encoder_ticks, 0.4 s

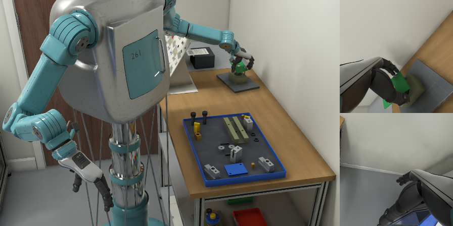R joints -22 29 46 124 53 -83 -15, 287 -482 1093, 0 0 -100, 100 0 0, 96, tips 15 -12 123, 21 106 124, 4 106 125. L joints -33 40 35 80 13 -45 33, 157 736 944, -22 24 -95, -60 -80 -6, 69, tips 15 -5 125, 24 -88 125, 7 -89 125. Torso joints 513. Base. Camera 948 -1106 1888, -47 71 -52, 84 55 -1
1794,2378,2571,3455,2650,1103,1879,96,15,-12,123,21,106,124,4,106,125,1669,2502,2448,2957,2197,1536,2427,69,15,-5,125,24,-88,125,7,-89,125,513,0,0,2048

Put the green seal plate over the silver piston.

1795,2378,2571,3456,2650,1103,1879,96,15,-12,123,21,106,124,4,106,125,1667,2466,2461,2965,2141,1589,2445,69,15,-4,125,24,-89,125,7,-89,125,513,0,0,2048
